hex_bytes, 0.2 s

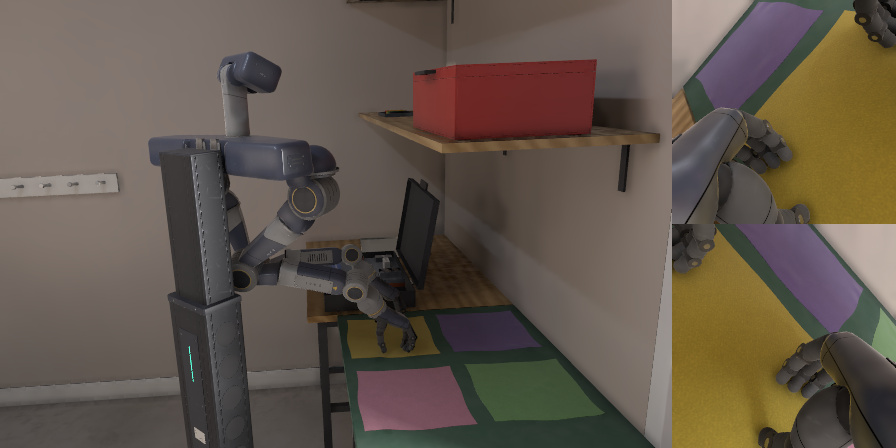R 136 705 1340, 0 100 0, 95 0 30, 44, tips 15 17 124, 21 76 125, 4 76 125, -12 77 122, -28 79 109. L 134 707 1526, 1 100 0, -97 1 25, 44, tips 15 -17 124, 21 -75 125, 4 -76 125, -12 -77 122, -28 -79 109. Base. Camera 721, -1 25 97, 100 4 0

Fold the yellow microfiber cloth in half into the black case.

80480480C8008008008A98008008008008008008008008008008008008008008007F880480A80080080089E800800800800800800800800800800800800800800800800800800
